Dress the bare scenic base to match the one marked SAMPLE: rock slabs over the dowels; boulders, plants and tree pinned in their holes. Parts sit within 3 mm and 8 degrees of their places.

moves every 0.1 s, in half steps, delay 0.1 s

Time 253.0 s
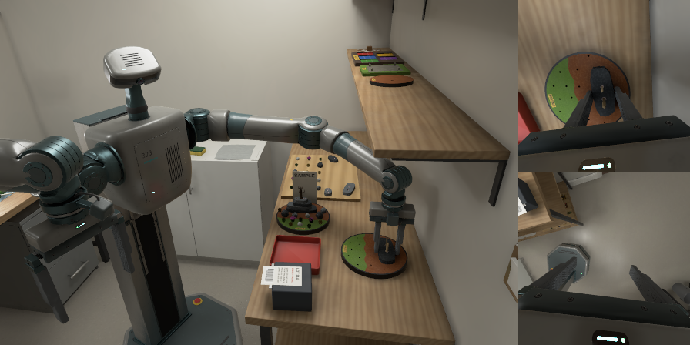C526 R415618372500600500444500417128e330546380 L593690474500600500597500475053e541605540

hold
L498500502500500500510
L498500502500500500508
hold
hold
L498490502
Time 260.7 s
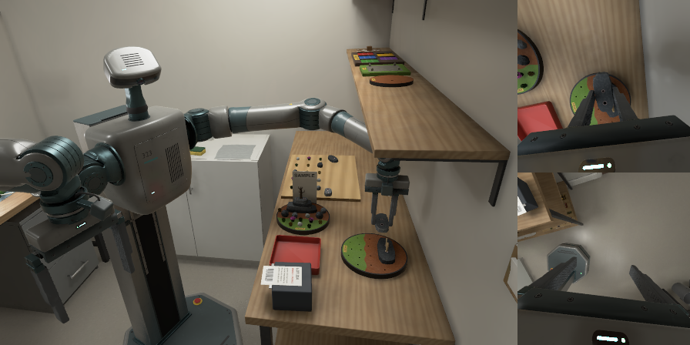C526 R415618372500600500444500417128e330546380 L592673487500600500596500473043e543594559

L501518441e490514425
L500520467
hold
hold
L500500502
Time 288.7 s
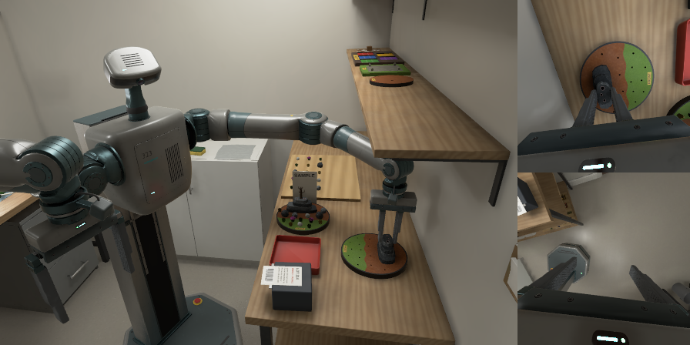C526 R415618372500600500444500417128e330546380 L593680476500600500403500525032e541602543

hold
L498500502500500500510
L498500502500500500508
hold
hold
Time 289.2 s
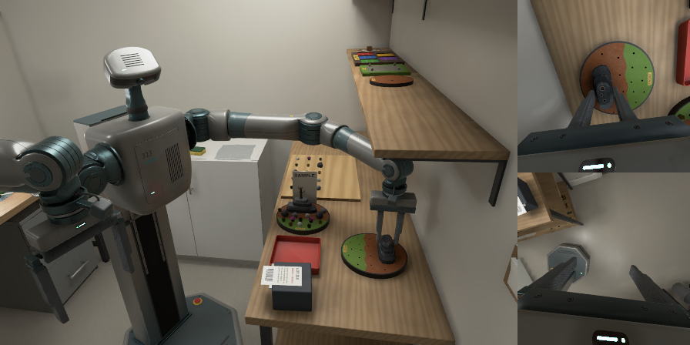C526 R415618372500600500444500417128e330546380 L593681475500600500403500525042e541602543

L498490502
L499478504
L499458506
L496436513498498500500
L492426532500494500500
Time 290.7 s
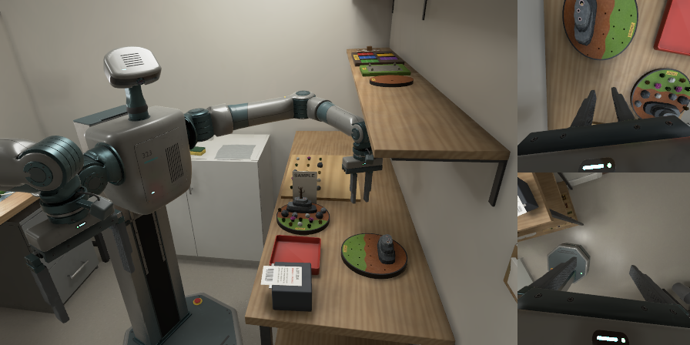C526 R415618372500600500444500417128e330546380 L581669524501600500401501486037e539595595

L452524645500458502500
L450526646500458502497
L448526644500458502500
L443526643500458502500
L441526641502462502500
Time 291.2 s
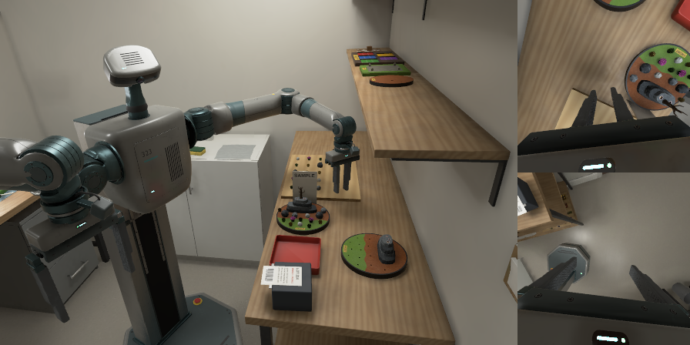C526 R415618372500600500444500417128e330545380 L571675555500600499410500457034e526597623

L440526637502468500500
L439528630500474500500
L442528613500480500500
L448528593500486502500
L460526567e447508543
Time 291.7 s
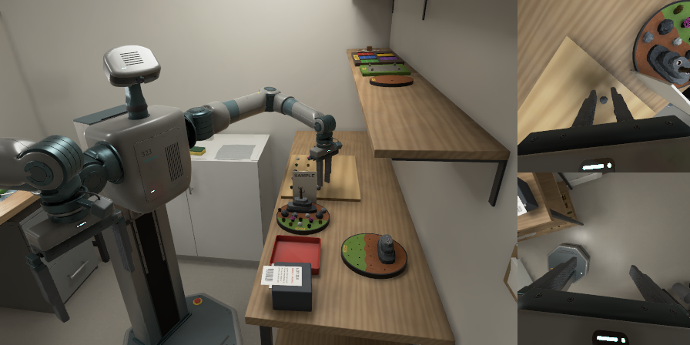C526 R415618372500600500444500417128e330545380 L559681582500600500421500438034e506600645

L472522544e464508525
L482516526e480506514
L490508512e493502503
Le498500500
hold
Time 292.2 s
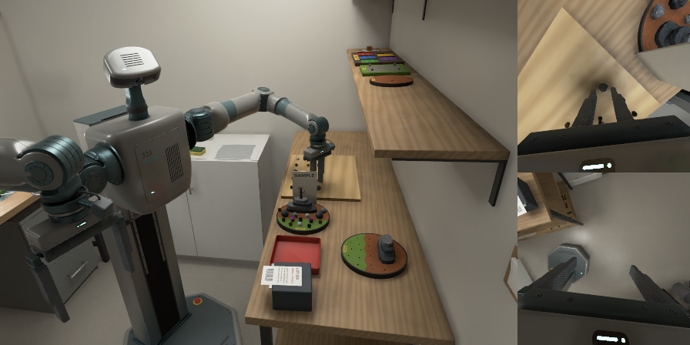C526 R415618372500600500444500417128e331546380 L554685590500600500422499437034e498601651

hold
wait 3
L500498498
hold
hold
L498498498
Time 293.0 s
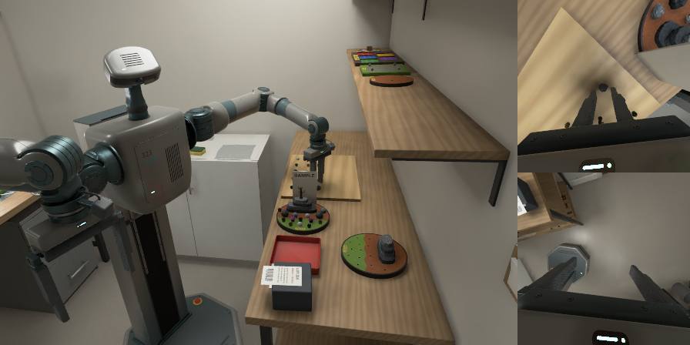C526 R415618372500600500444500417128e331546380 L554685589499600500422500437034e498601651

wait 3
L500506498
L501514496500498500496
L503520493
L505522493
L503520493
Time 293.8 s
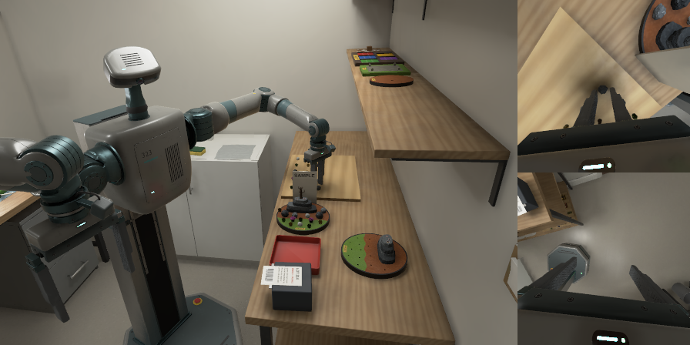C526 R415618372500600500444500417128e331546380 L555687589499600500423499436030e500601651

L503514495
L500508498
L500502500500500498496
L498500500
L498498500500500500496
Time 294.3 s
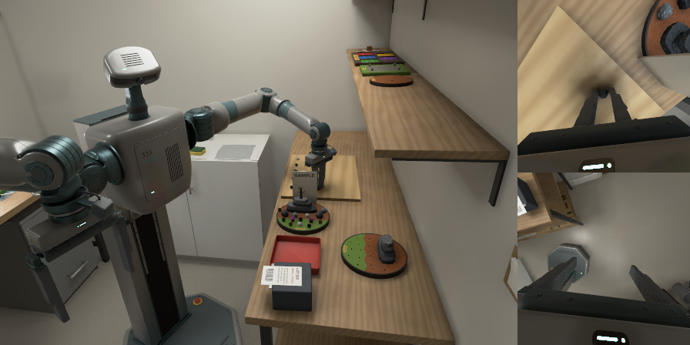C526 R415618372500600500444500417128e331546380 L555691588500600500423500436026e501601649

hold
L498498500500500500496
L498496500
L498492500
L498486500
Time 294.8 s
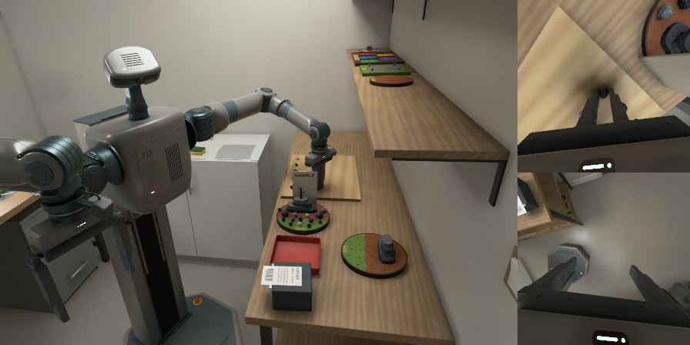C526 R415618372500600500444500417128e331546380 L555691588500600500423500436024e501601649

L500478498
L506468489
L515460473
L530458443
L543462417
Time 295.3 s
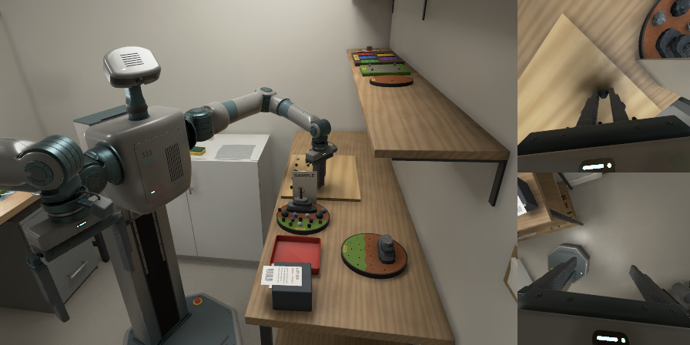C526 R415618372500600500444500417128e331546380 L557686586500600500423500436024e502601649

Re504500499 L552472388500502500500e590490416
L553480372
L551484362
L545488359500502498500
L538492356
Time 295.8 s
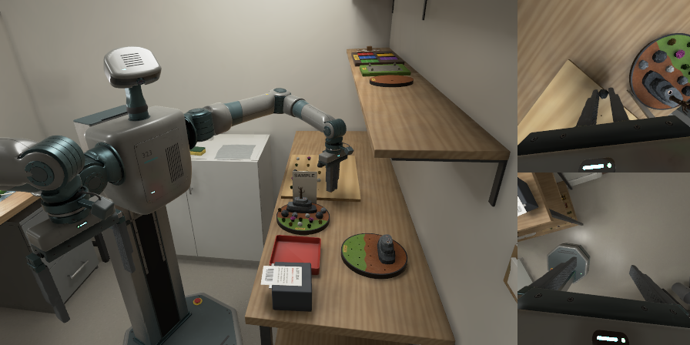C526 R416618372500600500444500417128e331546380 L567680563499600500423499437024e519599632

L534494355500504498500
L529494354e567492371
L525496353e561494368
L523496353500502498500e554494364
L519496352e544500366
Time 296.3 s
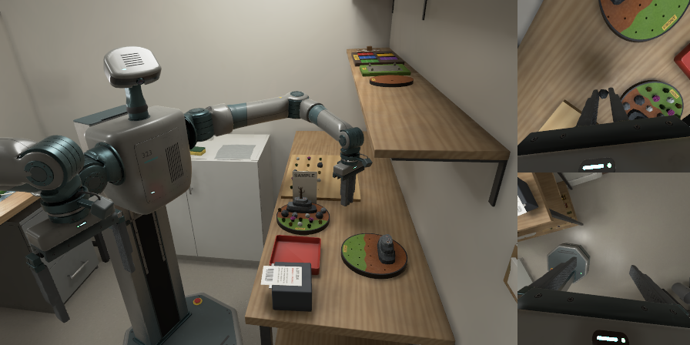C526 R415618372500600500444500417128e330546380 L576679529499600501421500438024e537598600

L517498352498504498500e538502358
L515502355
L513506361
L510512372500502498500
L508518391
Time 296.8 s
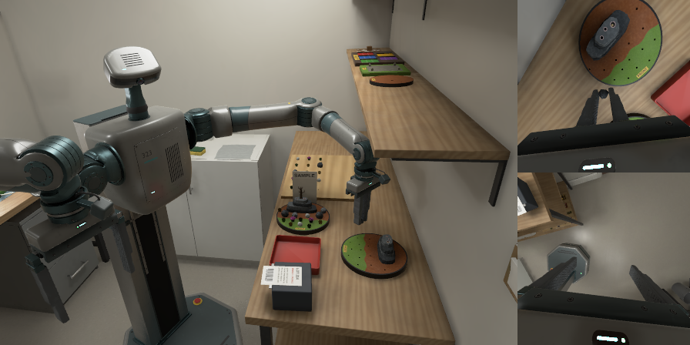C526 R415618372500600500444500417128e330546380 L579680501499600500420500440024e543599577

L506524413
L502528445
L501526471
L500516490
hold
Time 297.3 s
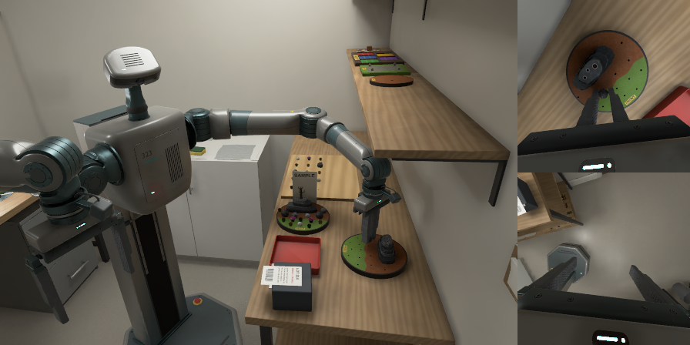C526 R415618371500600500444500417128e330546380 L581685484500600501420501440024e543603559

hold
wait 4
L499498504
hold
hold
hold
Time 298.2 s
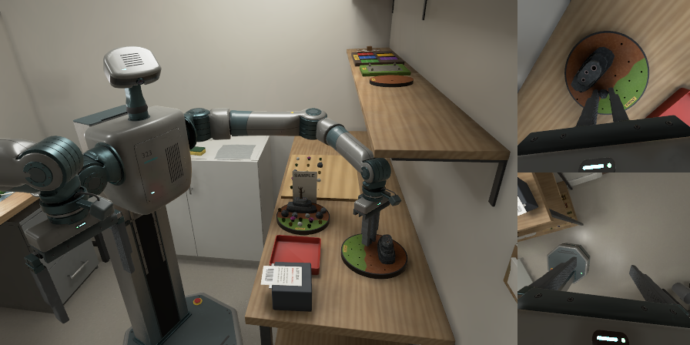C526 R415618372500600500444500417128e330546380 L581686483500600500420500440024e543603559

hold
L501500504
L501502504
L501506504
L498508502
L498510502
L498510502e499502494
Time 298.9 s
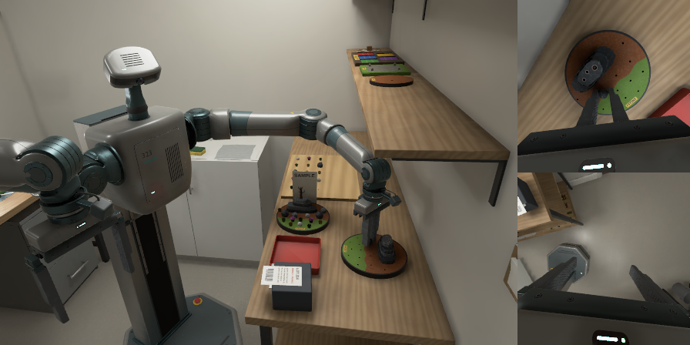C526 R415618372500600500444500417128e330546380 L581687484500600500420500440024e543604559

L500510502
L500508502
L498506502
hold
L498500502
